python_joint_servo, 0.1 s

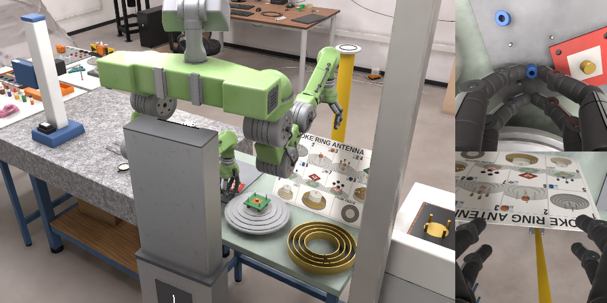R joints 2 24 83 10 110 160 18, 590 -214 344, 0 0 -100, 0 100 0, 100, tips 18 -58 146, 18 58 147, -18 58 147, -18 -58 147. L joints -16 -25 47 77 43 -123 -139, 401 108 26, 0 0 -100, 95 -30 0, 8, tips 18 12 146, 18 -12 146, -18 -6 146, -18 6 146. Torso joints 834. Base. Camera -971 -641 1139, 76 41 -50, 47 -88 -2
right.servo_j([0.031, 0.426, 1.444, 0.172, 1.912, 2.789, 0.311])
right.gripper.move(0.100)
right.move_thumb(0.018, -0.058, 0.146)
right.move_index(0.018, 0.058, 0.147)
right.move_middle(-0.018, 0.058, 0.147)
right.move_ring(-0.018, -0.058, 0.147)
left.servo_j([-0.272, -0.440, 0.821, 1.350, 0.746, -2.147, -2.434])
left.gripper.move(0.008)
left.move_thumb(0.018, 0.012, 0.146)
left.move_index(0.018, -0.012, 0.146)
left.move_middle(-0.018, -0.006, 0.146)
left.move_ring(-0.018, 0.006, 0.146)
torso.move(0.834)
base.move(0.000, 0.000, 0.000)

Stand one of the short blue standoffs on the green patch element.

right.servo_j([0.031, 0.425, 1.445, 0.172, 1.912, 2.789, 0.311])
right.move_thumb(0.018, -0.058, 0.147)
left.servo_j([-0.285, -0.470, 0.898, 1.364, 0.807, -2.246, -2.386])
left.gripper.move(0.000)
left.move_thumb(0.018, 0.008, 0.145)
left.move_index(0.018, -0.005, 0.144)
left.move_middle(-0.018, -0.001, 0.144)
left.move_ring(-0.018, 0.002, 0.144)
